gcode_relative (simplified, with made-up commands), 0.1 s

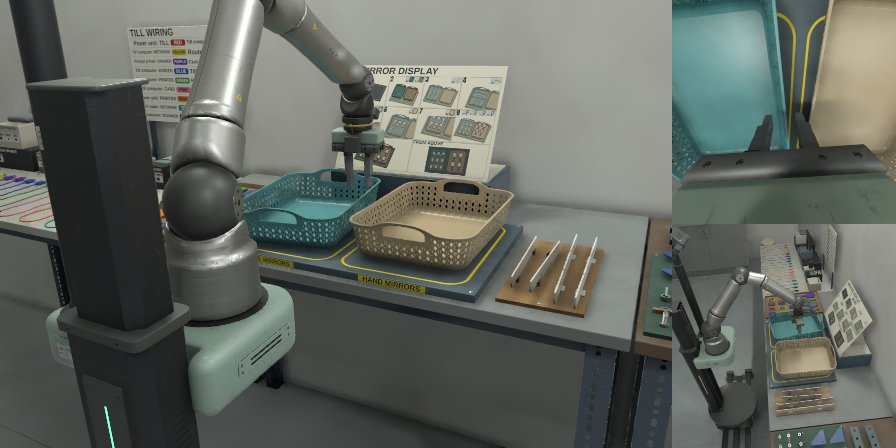R 583 21 119, 0 0 -100, 12 -99 0, 32. Base. Camera -583 -575 479, 82 47 -33, 48 -88 -4

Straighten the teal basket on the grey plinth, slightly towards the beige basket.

G91 G1 X2.1 Y0.0 Z-8.5
